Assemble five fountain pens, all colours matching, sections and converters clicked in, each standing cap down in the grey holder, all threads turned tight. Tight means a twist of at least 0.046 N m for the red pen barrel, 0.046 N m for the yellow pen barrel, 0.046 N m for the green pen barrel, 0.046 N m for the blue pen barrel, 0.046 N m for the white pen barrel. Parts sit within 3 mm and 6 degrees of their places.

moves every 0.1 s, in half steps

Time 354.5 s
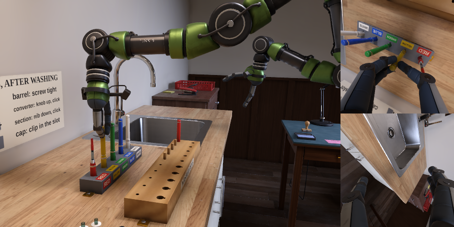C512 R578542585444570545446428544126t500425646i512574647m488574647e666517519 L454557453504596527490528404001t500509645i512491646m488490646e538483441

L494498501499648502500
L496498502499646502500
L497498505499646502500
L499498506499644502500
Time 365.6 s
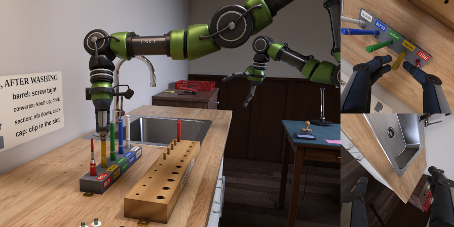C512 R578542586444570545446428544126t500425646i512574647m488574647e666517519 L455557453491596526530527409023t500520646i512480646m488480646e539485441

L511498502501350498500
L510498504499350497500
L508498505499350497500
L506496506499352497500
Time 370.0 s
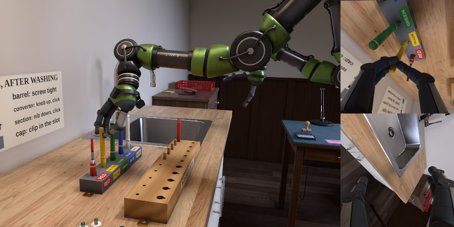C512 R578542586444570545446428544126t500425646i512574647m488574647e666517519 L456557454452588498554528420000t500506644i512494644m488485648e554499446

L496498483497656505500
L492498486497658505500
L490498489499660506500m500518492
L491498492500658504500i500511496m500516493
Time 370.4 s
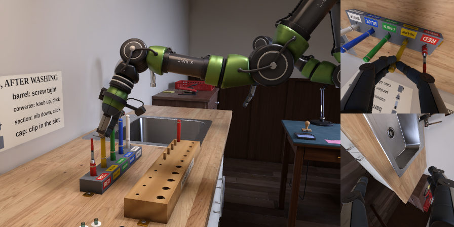C512 R578542585444570545446428544126t500425646i512574647m488574647e666517519 L455557453468587537472528408001t500505643i512489647m488486648e564507437

L489496495500656504500
L489496498500646504500t500490496i500515494m500515493
L491496499501630506500
L493496500501602506500i500516492m500512494
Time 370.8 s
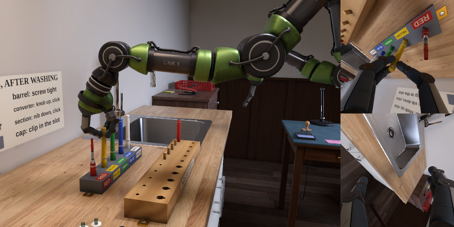C512 R578542585444570545446428544126t500425646i512574647m488574647e666517519 L454557453503587549415528456001t500506643i512487648m488490647e555501431

L497496501501562506500t500489495i500515493m500510495
L502496501501530503500i500518492m500507497
hold
hold
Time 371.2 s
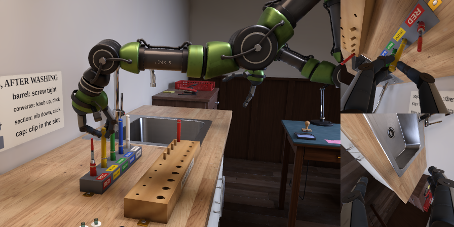C512 R578542585444570545446428544126t500425646i512574647m488574647e666517519 L454557453512587548407527474001t500506643i512486648m488491646e550497430

Li500520491
Lt500490496i500517492m500505497
Lt500496498i500507497m500502499
L503496502502498501500t500501500i500499500m500499500
L504494500502494501500t500502500i500498500m500498500
L504496500502490501500t500503500i500497500m500497500
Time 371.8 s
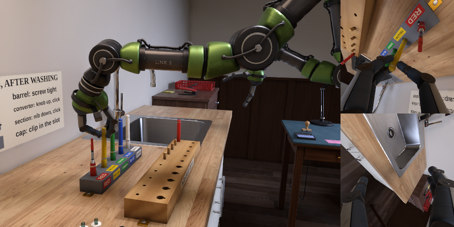C512 R578542585444570545446428544126t500425646i512574647m488574647e666517519 L454557453511587548408527473004t500508644i512484648m488489647e550497430

L506496499500472500500t500504500i500497500m500496500
L507498497500450500500t500510501i500495499m500491500
L510498499500422500500t500510502i500496499
L512498500500398500500i500499499m500495500
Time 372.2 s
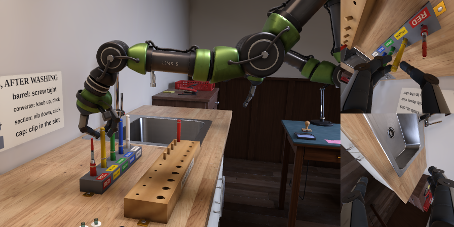C512 R578542585444570545446428544126t500425646i512574647m488574647e666517519 L454557453500587550416527452018t500516644i512480647m488483647e556502431

L513498501500382500500t500504501
L512498503499374502500
L511498505499372502500t500501500i500501500
L508498505499372502500t500501500
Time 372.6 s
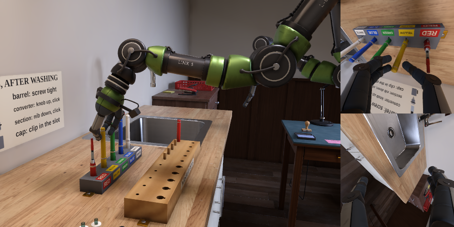C512 R578542585444570545446428544126t500425646i512574647m488574647e666517519 L455557453469587539465527410022t500520645i512480647m488481647e565507436

L507498507500372500500
L506498506500372500500
L506498506500384500500
L504496505497402501500
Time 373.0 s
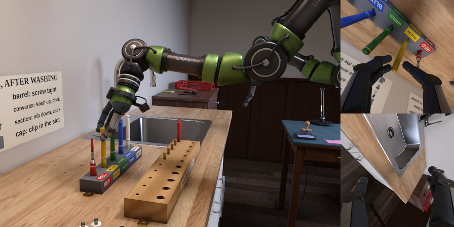C512 R578542586444570545446428544126t500425646i512574647m488574647e666517519 L456557453451587509532527409023t500520645i512480647m488481647e561504443

L505496503497434501500
L503496502500464500500
L503498499500486500500
hold
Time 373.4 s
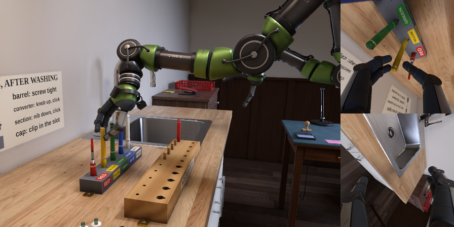C512 R578542586444570545446428544126t500425646i512574647m488574647e666517519 L456557454451587494556527422023t500520645i512480647m488481647e557501446

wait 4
L502498501
hold
hold
Lt500495500i500506500m500505500
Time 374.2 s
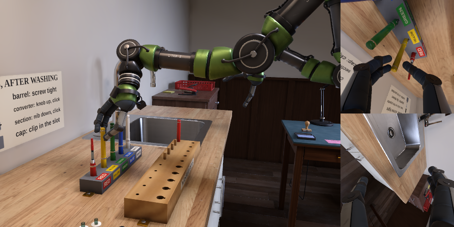C512 R578542586444570545446428544126t500425646i512574647m488574647e666517519 L456557454451587494557527422023t500520645i512480647m488481647e556500446

L500498500500498500500
Lt500495500i500506500m500505500
L502498501500496500500t500495500i500506500m500505500
L503498499t500495500i500506500m500505500
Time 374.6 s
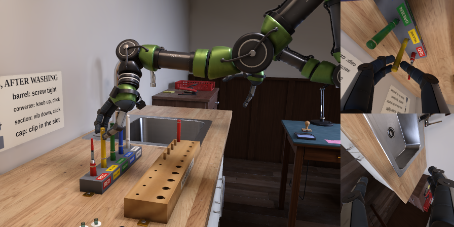C512 R578542586444570545446428544126t500425646i512574647m488574647e666517519 L456557454451587493558526423010t500514646i512487647m488487647e556500446

L503498499500500500500t500495500i500506500m500505500
L502498497500522500500t500499500i500507499m500506500
L501500494502550501500t500496498i500504498m500503498
L501500491502586501500t500490495i500508496m500507496
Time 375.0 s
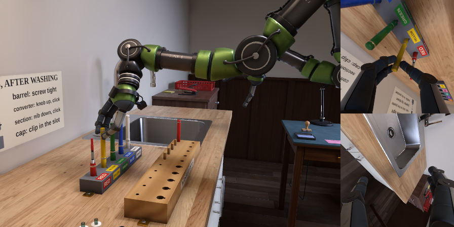C512 R578542586444570545446428544126t500425646i512574647m488574647e666517519 L456557454451587501546527415006t500513646i512490647m488490647e557501445

L499502490500610500500t500484492i500511494m500510495
L497500489500626500500t500484492i500513494
L495498490499632502500t500486494
L493498493499634502500i500514494m500509496
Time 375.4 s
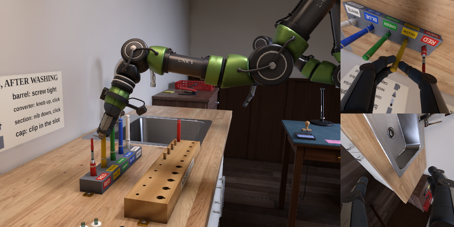C512 R578542585444570545446428544126t500425646i512574647m488574647e666517519 L455557453463587533481528406002t500509644i512489647m488492646e564507438

L492498495499634502500i500515493
L492498497501634503500t500488495i500517492m500507497
L492498497501630503500
L492498497500616504500i500519491m500503499
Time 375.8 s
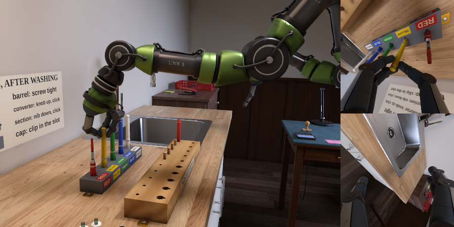C512 R578542586444570545446428544126t500425646i512574647m488574647e666517519 L454557453495587550423528443000t500508643i512487648m488496644e558503432

L494498499500596504500
L497498498501564503500i500522490m500499500
hold
hold
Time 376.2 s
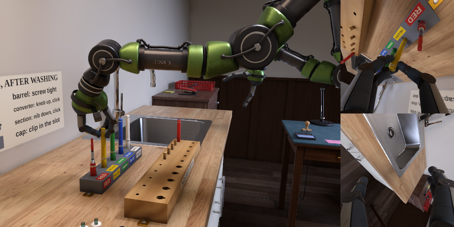C512 R578542586444570545446428544126t500425646i512574647m488574647e666517519 L453557453512587549407527474000t500507643i512485648m488496644e550497430

Lt500491496
hold
hold
L501498494t500495498i500512495
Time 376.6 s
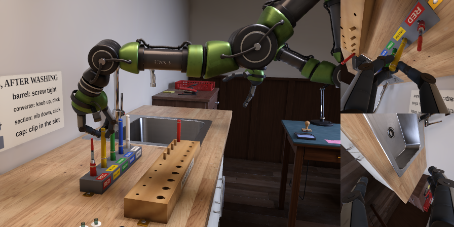C512 R578542586444570545446428544126t500425646i512574647m488574647e666517519 L453557453512587548407527474000t500507643i512485648m488496644e549496430

L499500490t500499500i500501500
L498500487t500502500i500499500m500498500
L499498490t500503500i500498500m500497500
L506496499497492501500t500505500i500498499m500496500
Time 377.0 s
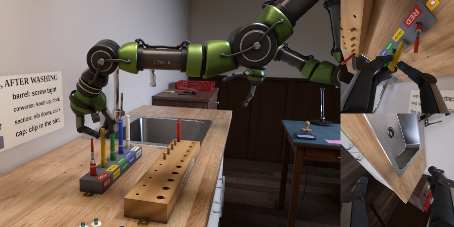C512 R578542586444570545446428544126t500425646i512574647m488574647e666517519 L453557452512587549407527474005t500509643i512481649m488493644e549496429

L507494507497482501500t500508501i500496499m500491501
L511494509496466500500t500508502i500498498m500488502
L511496505495452497500t500507502i500499498m500487502
L511496502493430496500i500501498m500493501
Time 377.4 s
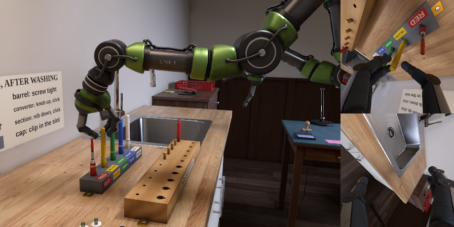C512 R578542585444570545446428544126t500425646i512574647m488574647e666517519 L454557453503588548414527456020t500518645i512479647m488482646e553500431

L511498502491412492500t500503501m500498501
L510498504491394492500i500501500
L510498504490384489500
L510498504491376488500
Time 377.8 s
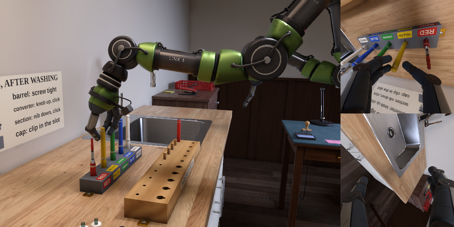C512 R578542585444570545446428544126t500425646i512574647m488574647e666517519 L455557453482590539455528415022t500520646i512480647m488481647e558504435

L507496504494374487500
L505496503498374485500
L505496503501374484500
L505496503502374485500
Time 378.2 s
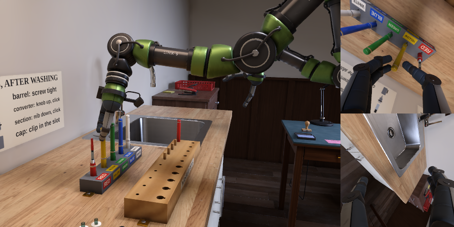C512 R578542586444570545446428544126t500425646i512574647m488574647e666517519 L455557453469593520523528407022t500520646i512480647m488481647e554500441

L506498506504376486500
L506498506508376486500
L504496505510376487500
L504496505514374490500
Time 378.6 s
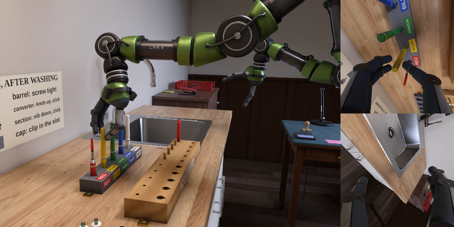C512 R578542586444570545446428544126t500425646i512574647m488574647e666517519 L455557454468595501579527446022t500520646i512480647m488481647e545490444

L503496502514374492500
L503498502516374493500
L502496501516376493500
L501496503517378492500
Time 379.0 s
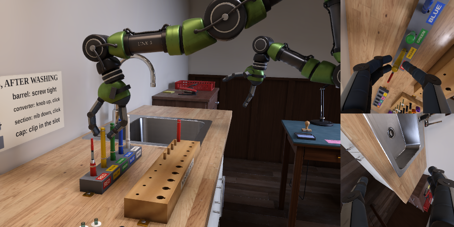C512 R578542586444570545446428544126t500425646i512574647m488574647e666517519 L455557455475596489596526513022t500520646i512480647m488481647e536480444

L501496503520382491500
L502496501520398491500
L502492501517416492500
L503480499512444496500
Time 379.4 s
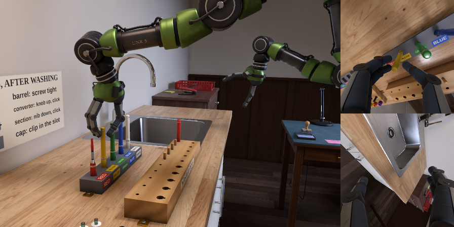C512 R578542585444570545446428544126t500425646i512574647m488574647e666517519 L455557455487598488575518564022t500520646i512480647m488481647e532473440

L504464500507468497500
L511458505503482499500
L518460513500486500500
L534470533500480500500
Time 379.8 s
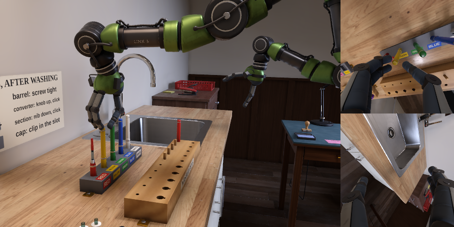C512 R578542585444570545446428544126t500425646i512574647m488574647e666517519 L456551456489599488566516574022t500520646i512480647m488481647e535479439

L552476553499470502500
L576486575497454501500
L591492589497440501500
L599500599498428499500
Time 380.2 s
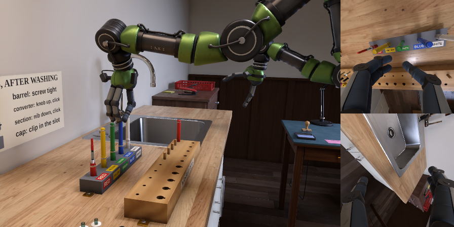C512 R578542585444570545446428544126t500425646i512574647m488574647e666517519 L468548468492598484545517588022t500520646i512480647m488481647e547493442

L601504603500420500500
L601510603500414500500
L601512603500412500500
L599514602498412499500
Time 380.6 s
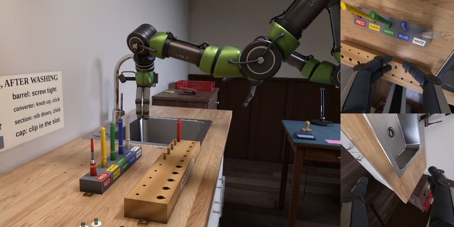C512 R578542586444570545446428544126t500425646i512574647m488574647e666517519 L484550485501598482499518598022t500520646i512480647m488481647e562504447

L599516602498414499500
L598518601497418501500
L599520599499424502500
L591520592499434502500
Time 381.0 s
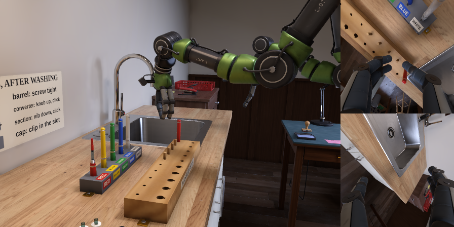C512 R578542586444570545446428544126t500425646i512574647m488574647e666517519 L499553501509598482456520588022t500520646i512480647m488481647e574510451

L583520582500446500500
L563520562500462500500
L545522542500476500500
L524530522
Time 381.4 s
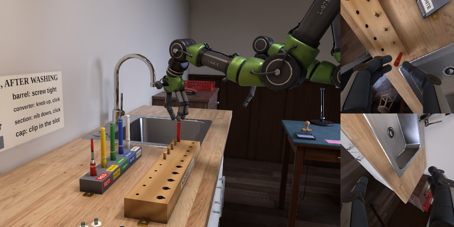C512 R578542586444570545446428544126t500425646i512574647m488574647e666517519 L509557512512598484438520576022t500520646i512480647m488481647e580512454

L512538507
L504534500
L502526497
L501514498
